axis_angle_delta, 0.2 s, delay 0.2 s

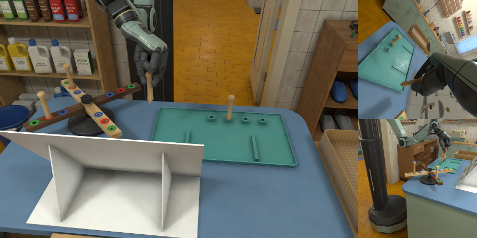R 655 -135 1065, 26 -16 -95, 57 82 2, 3, tips 20 40 148, 21 70 150, 8 54 76, -13 52 67. Camera 1379 -249 1480, -76 21 -61, 27 96 0

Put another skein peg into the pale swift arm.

position: -0.8 -10.9 -0.6; rotation: -0.69 -0.07 -0.72 0.1; gripper: 0.0; thumb: 0.1 1.0 -0.3; index: 0.1 -1.0 -0.3; middle: 0.0 -0.1 0.1; ring: 0.0 0.0 0.0
